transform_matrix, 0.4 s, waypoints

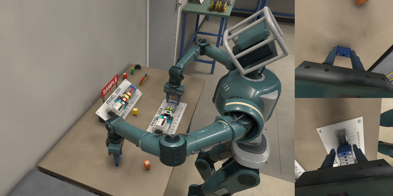R 392 -111 53, 0 0 -100, -100 0 0, 55. L 511 370 45, -1 0 -100, -22 98 0, 43. Base. Camera 137 962 915, 29 -74 -61, -93 -37 1
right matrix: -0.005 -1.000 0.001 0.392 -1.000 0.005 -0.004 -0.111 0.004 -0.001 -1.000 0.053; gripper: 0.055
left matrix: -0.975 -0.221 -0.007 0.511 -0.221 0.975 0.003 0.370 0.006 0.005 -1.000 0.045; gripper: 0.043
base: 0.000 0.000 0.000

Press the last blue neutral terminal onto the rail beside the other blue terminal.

right matrix: 0.004 -1.000 0.003 0.389 -1.000 -0.004 -0.003 -0.129 0.003 -0.003 -1.000 0.078
left matrix: -0.974 -0.226 -0.007 0.510 -0.226 0.974 0.003 0.370 0.006 0.005 -1.000 0.045; gripper: 0.032
base: -0.001 0.000 0.000
